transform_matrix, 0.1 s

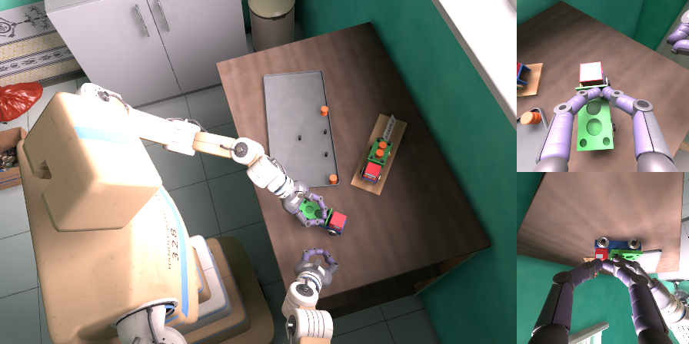R 425 -151 113, 51 49 -71, -68 73 0, 0, tips 0 -8 145, 0 6 146. L 473 -49 71, 49 -55 -68, -77 -63 -5, 0, tips 0 7 144, 0 -10 145. Base. Camera 222 -399 1257, 11 42 -90, 93 -37 -6
right matrix: -0.517 -0.685 0.513 0.425 -0.483 0.729 0.485 -0.151 -0.706 0.003 -0.708 0.113; gripper: 0.000; thumb: 0.000 -0.008 0.145; index: 0.000 0.006 0.146
left matrix: 0.402 -0.774 0.490 0.473 -0.545 -0.632 -0.551 -0.049 0.736 -0.046 -0.675 0.071; gripper: 0.000; thumb: 0.000 0.007 0.144; index: 0.000 -0.010 0.145
base: 0.000 0.000 0.000

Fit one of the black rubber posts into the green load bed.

right matrix: -0.518 -0.685 0.513 0.425 -0.483 0.729 0.485 -0.151 -0.706 0.004 -0.708 0.113; thumb: 0.000 -0.005 0.144; index: 0.000 0.002 0.144
left matrix: 0.403 -0.774 0.488 0.472 -0.548 -0.631 -0.549 -0.048 0.733 -0.046 -0.679 0.063; thumb: 0.000 -0.020 0.127; index: 0.000 0.031 0.115
